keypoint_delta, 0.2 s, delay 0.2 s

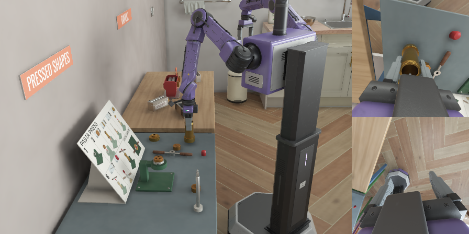R 448 496 2322, 0 100 0, 81 0 59, 94. L 36 777 1581, 0 100 0, -11 0 -99, 44. Base. Camera 873, -2 42 91, 100 4 0

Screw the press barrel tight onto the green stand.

R501500500500499499500500499 L477449442506500509493500489 B500500500
